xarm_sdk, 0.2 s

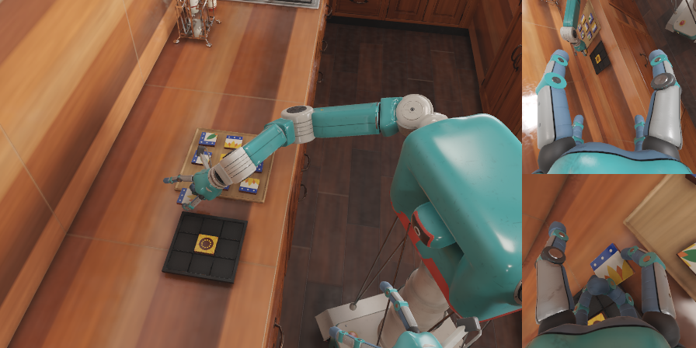R 661 -313 68, 58 -31 -75, -66 36 -66, 46, tips 0 -76 122, 31 0 125, 0 -17 79, -31 0 125. L 444 267 376, 14 -73 -67, -92 16 -37, 126, tips 0 73 123, 73 0 123, 0 -73 123, -73 0 123. Base. Camera 687 465 1076, -18 -61 -77, -96 28 0
right.set_servo_cartesian([661.3, -312.5, 68.0, -138.6, 0.3, -118.6])
right.set_gripper_position(307)
right.move_thumb(0.0, -76.2, 121.8)
right.move_index(31.0, 0.0, 125.2)
right.move_middle(0.0, -17.2, 79.1)
right.move_ring(-30.8, 0.0, 125.2)
left.set_servo_cartesian([444.1, 266.7, 375.7, -151.1, -40.3, -119.6])
left.set_gripper_position(850)
left.move_thumb(0.0, 72.7, 123.1)
left.move_index(72.8, 0.0, 123.1)
left.move_middle(0.0, -72.8, 123.1)
left.move_ring(-72.8, 0.0, 123.1)
base.move(0.0, 0.0, 0.0)

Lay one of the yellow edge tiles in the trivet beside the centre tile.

right.set_servo_cartesian([677.3, -261.6, 69.3, -138.7, 0.3, -117.6])
right.set_gripper_position(310)
right.move_thumb(0.0, -76.9, 122.1)
right.move_index(24.3, 0.0, 123.8)
right.move_middle(0.0, -17.3, 78.9)
right.move_ring(-24.2, 0.0, 123.8)
left.set_servo_cartesian([443.8, 266.8, 375.8, -151.0, -40.3, -119.6])
